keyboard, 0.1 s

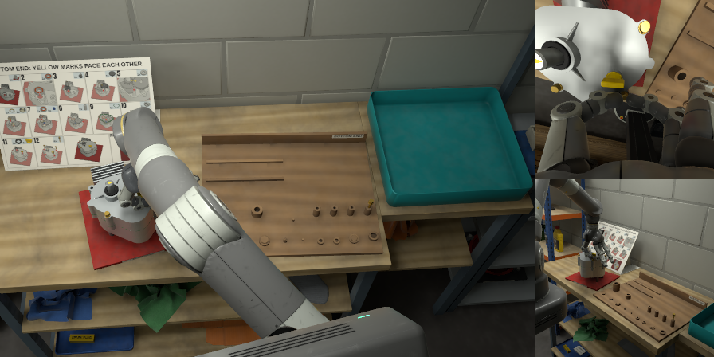R -216 1275 752, 0 100 0, 93 0 36, 5, tips 0 -15 158, 30 111 168, 0 13 160, -30 106 172. Base. Camera 1441, 4 84 54, 100 -4 0

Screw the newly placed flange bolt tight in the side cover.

> q11 z7 thumb 0 -1 0 middle 0 1 0
